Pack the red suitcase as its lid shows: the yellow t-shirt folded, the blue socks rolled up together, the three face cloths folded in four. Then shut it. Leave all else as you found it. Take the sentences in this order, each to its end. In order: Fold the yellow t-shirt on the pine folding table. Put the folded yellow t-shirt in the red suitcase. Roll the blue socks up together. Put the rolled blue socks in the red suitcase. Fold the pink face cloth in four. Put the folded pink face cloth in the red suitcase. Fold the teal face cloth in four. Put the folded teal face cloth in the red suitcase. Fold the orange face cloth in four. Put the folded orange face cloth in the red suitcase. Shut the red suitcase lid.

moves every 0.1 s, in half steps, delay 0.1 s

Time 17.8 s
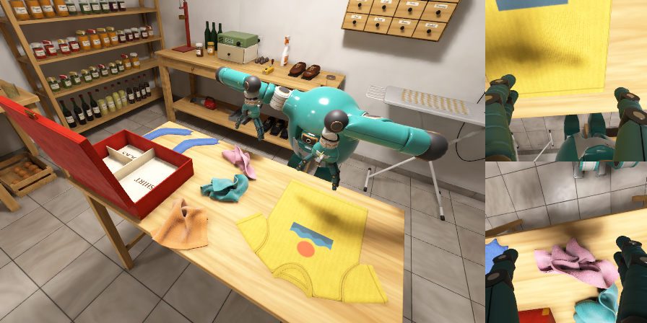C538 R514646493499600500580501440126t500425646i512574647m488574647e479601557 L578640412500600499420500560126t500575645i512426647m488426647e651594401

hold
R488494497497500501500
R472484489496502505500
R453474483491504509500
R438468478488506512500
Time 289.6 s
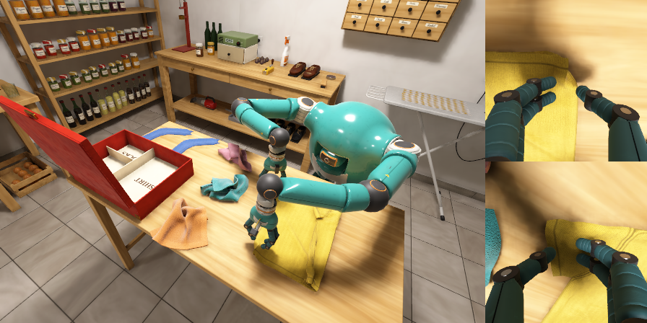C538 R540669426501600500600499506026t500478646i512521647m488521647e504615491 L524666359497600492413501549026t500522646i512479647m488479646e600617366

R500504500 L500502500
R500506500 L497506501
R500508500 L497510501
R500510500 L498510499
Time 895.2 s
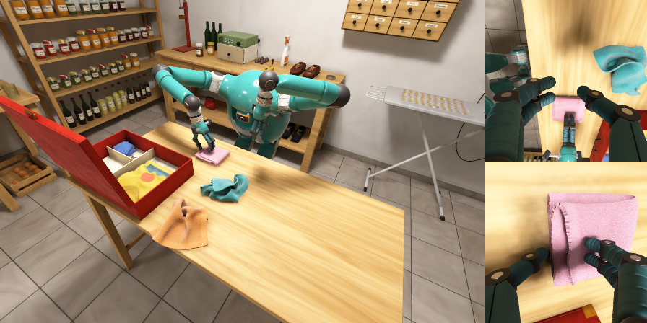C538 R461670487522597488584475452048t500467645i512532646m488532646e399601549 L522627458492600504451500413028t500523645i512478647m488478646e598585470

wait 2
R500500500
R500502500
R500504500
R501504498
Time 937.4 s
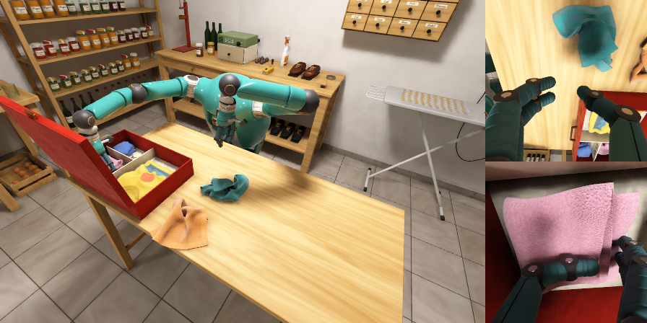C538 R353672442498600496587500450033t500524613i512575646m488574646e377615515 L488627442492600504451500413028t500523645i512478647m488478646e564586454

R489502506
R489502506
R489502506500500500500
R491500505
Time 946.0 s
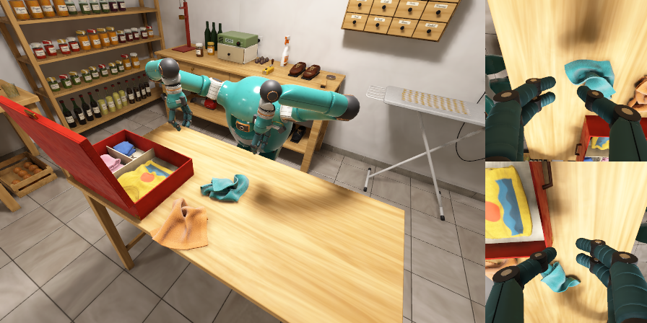C538 R445627465509599495549500587025t500478645i512521647m488521647e405593528 L526627433492600504451500413028t500523645i512478647m488478646e604586444

B491530500
B493526500
B494522500
B495517500
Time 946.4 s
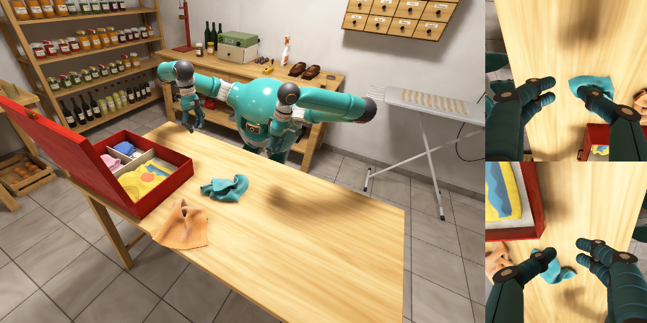C538 R457626462509599495549500587025t500478645i512521647m488521647e417592525 L539627430492600504451500413028t500523645i512478647m488478646e616586441

B497512500
B498507500
hold
hold
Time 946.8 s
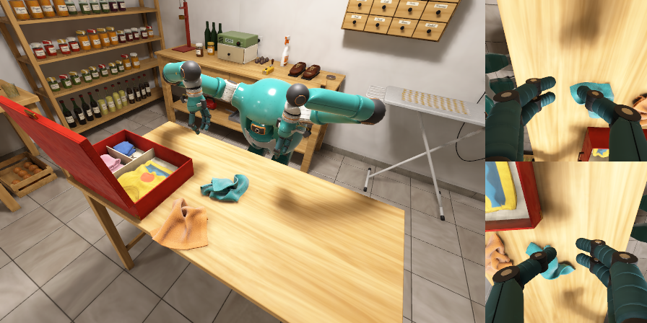C538 R462626460509599495549500587025t500478645i512521647m488521647e421592524 L543627429492600504451500413028t500523645i512478647m488478646e619586440

hold
hold
hold
hold
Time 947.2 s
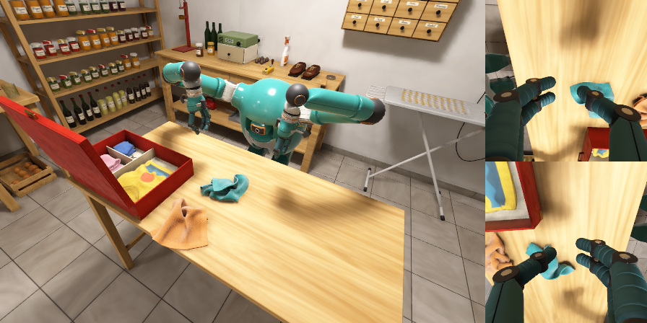C538 R462627461509599494549500587025t500478645i512521647m488521647e421592525 L543627429492600504451500413028t500523645i512478647m488478646e619586440

hold
hold
B507502500
B519506500
B529509500
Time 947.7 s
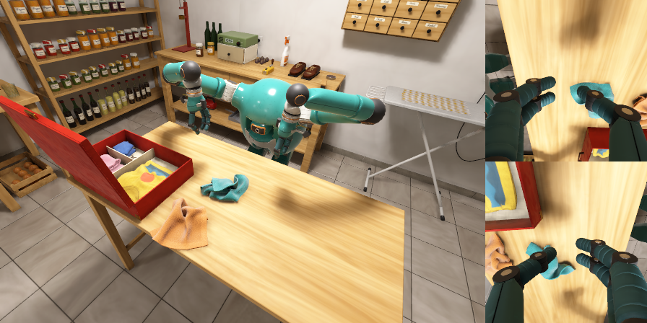C538 R462626460509599494549501587025t500478645i512521647m488521647e420593524 L543626429492600504451499413028t500523645i512478647m488478646e619586439

B530509500
B520506500
hold
hold
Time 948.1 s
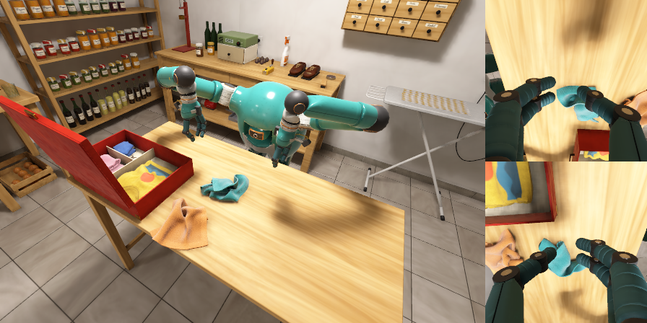C538 R459627447509599495549500587025t500478645i512521647m488521647e418593512 L540627415492600505451500413028t500523645i512478647m488478646e616586428

hold
hold
hold
hold
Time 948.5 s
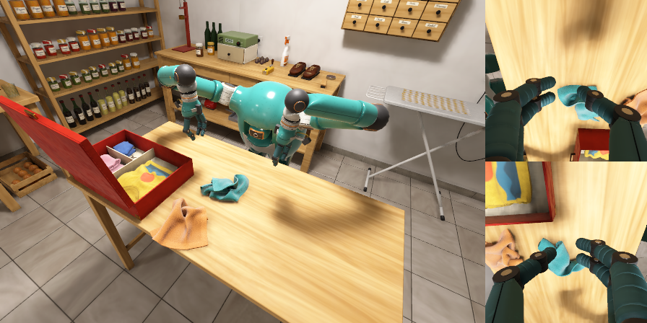C538 R459627449509599495549500587025t500478645i512521647m488521647e418593513 L540627417492600504451500413028t500523645i512478647m488478646e616586428

hold
hold
hold
R504502500500506500500t500498500i500501500m500501500 L495502497499506502500t500501500i500499500m500499500
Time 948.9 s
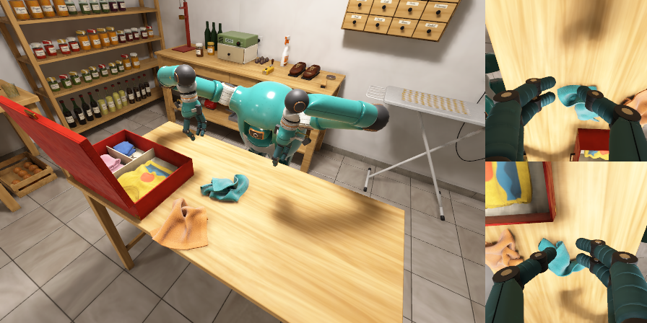C538 R459627449509599494549500587025t500478645i512521647m488521647e418593513 L540627417492600504451500413028t500523645i512478647m488478646e616586428

R510502502500514500500 L490502498497514501500
R514502502500520500500t500499500 L486502496497520501500
R516502503500524500500 L483502494496524503500
R519504502502526501500 L480504495496526505500
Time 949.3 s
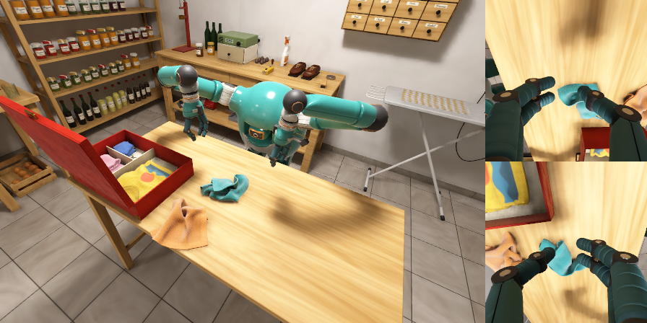C538 R461627449508599494557500582028t500477645i512522647m488522647e418592512 L539627416492600504444498417030t500524645i512477647m488477646e615586428

R519504502502526501500 L480504495494526504500
R519504502500526500500 L482504496495526502500
R519504502500528500500 L482504496496526503500
R519504502500528500500 L480506495496526503500
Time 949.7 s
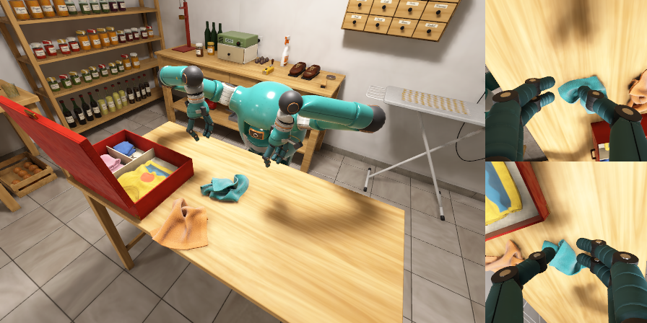C538 R465628449507600493572500570028t500477645i512522647m488522647e419591512 L534628415490599502429494430030t500524645i512477647m488477646e612586426

R519506502501526498500e507488499 L481506493495526502500
R519506502503526499500 L481506493495526502500
R519504502502526501500 L482504496496526505500
R520506500500526500500 L482506496496526505500
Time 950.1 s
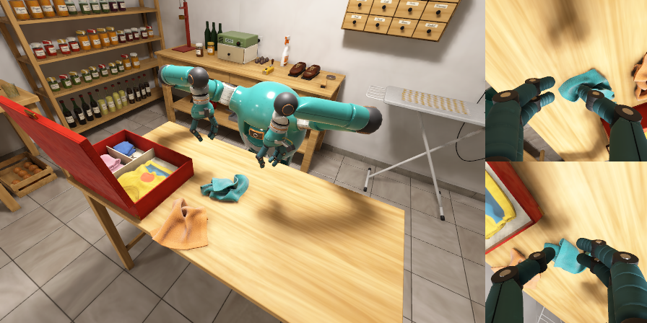C538 R469629450505600492584500554028t500477645i512522647m488522647e421589511 L530629414489599501417491445030t500524645i512477647m488477646e609587425

R520506500500526500500 L483506494496526503500e490498498
R519506502500526500500 L481506493495526502500
R518506499500526500500 L480506495494526504500
R518506499500526500500 L482506496496526505500
